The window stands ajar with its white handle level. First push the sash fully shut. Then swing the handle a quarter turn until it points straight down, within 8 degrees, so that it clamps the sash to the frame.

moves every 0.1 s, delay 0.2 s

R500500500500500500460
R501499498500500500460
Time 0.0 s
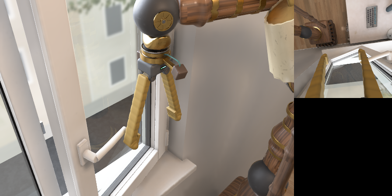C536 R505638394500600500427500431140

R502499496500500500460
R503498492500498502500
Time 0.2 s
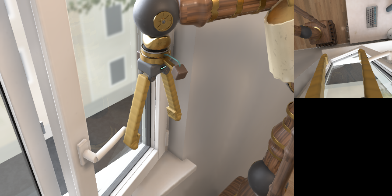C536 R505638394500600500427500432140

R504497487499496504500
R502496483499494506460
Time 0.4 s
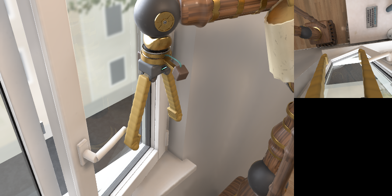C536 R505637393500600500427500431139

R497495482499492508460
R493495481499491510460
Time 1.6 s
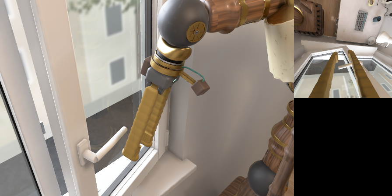C536 R494633374473596494452481414042

hold
hold
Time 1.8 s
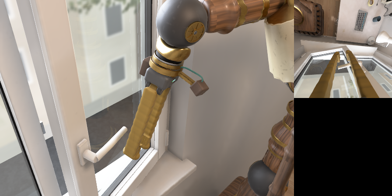C536 R494633373473596494452481414024

hold
R496499502500500501500
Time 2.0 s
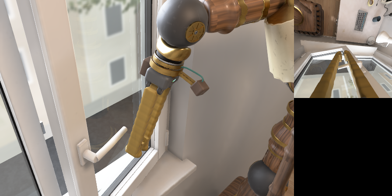C536 R494633373473596494452481415006

R492499505499499502500
R490500507499499503500
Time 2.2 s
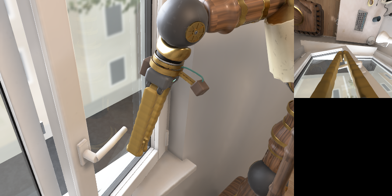C536 R493633374472596494452480415000

R488500507499500504500
R487500507499501505500
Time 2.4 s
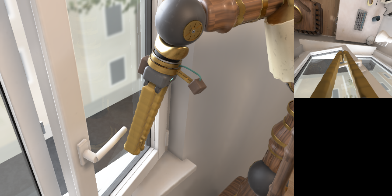C536 R491632375471595492453479414000

R486500507499501505500
R485500507499503505500
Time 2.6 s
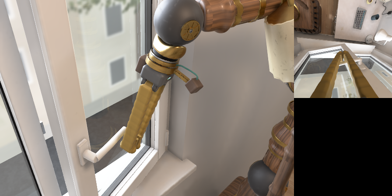C536 R489633376468594492454477415000

R483500508499504506500
R482500508499505506500
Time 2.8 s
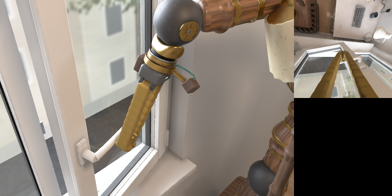C536 R486633378465593491453474415000

R482500509500505506500
R482500509500505506500
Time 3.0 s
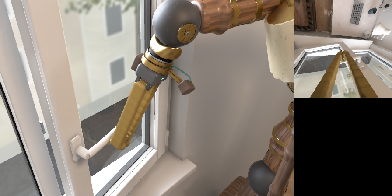C536 R482633380461592492452472417000

R483500510500505506500
R484500510500505506500
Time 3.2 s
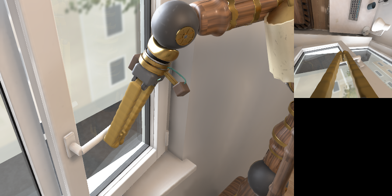C536 R478633381457590493450469419000

R485500509500504506500
R487500507500503505500
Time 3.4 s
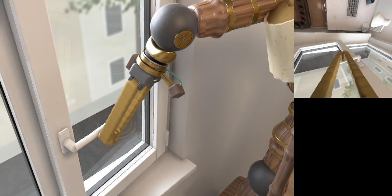C536 R474633384452588495448467421000

R490500507500503504500
R492500506500503503500
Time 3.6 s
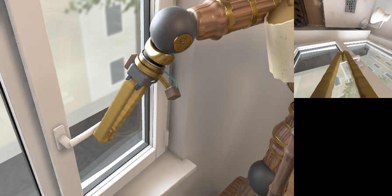C536 R471633385449586496447465423000

R493500505501502503500
R493500505501502503500
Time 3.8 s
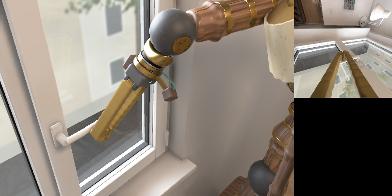C536 R469633387447584497446463424000

R495500504
R496500503500501501500
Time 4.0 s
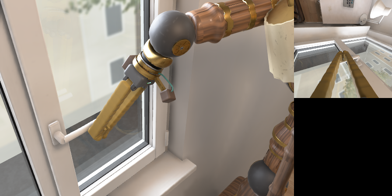C536 R467633388445583498446463424000

R497500503
hold
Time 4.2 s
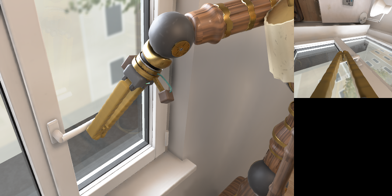C536 R466634389444583499446462425000

hold
R502499499
R506497497
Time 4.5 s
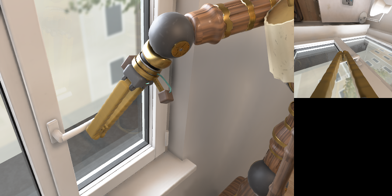C536 R466634389443582499446462425000

R510492496
R511486497
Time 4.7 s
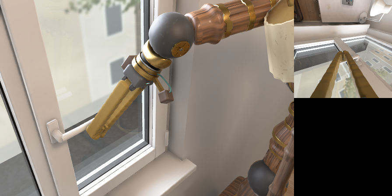C536 R466633389443582499446462425000

R508483500
R503483503
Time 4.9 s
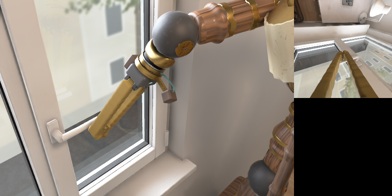C536 R468632388443582499446462425000

R497486507
R493489510
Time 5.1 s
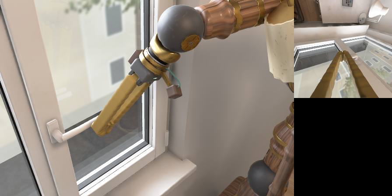C536 R470628388443582499446462425000

R490492510
R490495509
